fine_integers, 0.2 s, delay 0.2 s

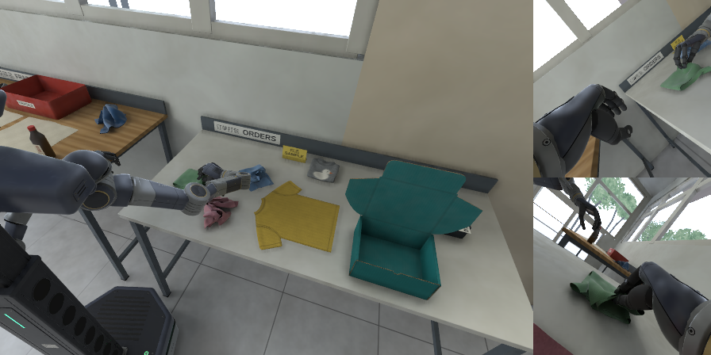R 507 -387 39, 29 64 -71, 28 65 71, 0, tips 15 38 126, 22 51 126, 4 51 127, -13 47 121, -28 49 110. L 449 -26 131, 45 -35 -82, -65 50 -57, 31, tips 15 -24 124, 21 -70 125, 4 -69 125, -13 -70 122, -28 -72 109. Base. Camera -472 -696 923, 75 -1 -66, 2 -100 4
50662,-38748,3908,5711,27018,11161,0,1498,3783,12648,2175,5074,12574,426,5148,12679,-1261,4719,12145,-2781,4932,10956,44872,-2561,13142,-12201,24890,-7782,3050,1488,-2389,12422,2127,-6954,12520,376,-6925,12527,-1294,-6956,12187,-2780,-7174,10898,0,0,0

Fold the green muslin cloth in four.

50309,-39276,3550,5715,27016,11168,52,1605,5547,12128,2049,4233,12267,458,4624,12436,-1252,4667,12109,-2778,5012,10959,44874,-2563,13148,-12202,24891,-7779,3082,1485,-2399,12422,2130,-6958,12518,375,-6999,12565,-1292,-6960,12184,-2772,-7180,10895,5,13,2
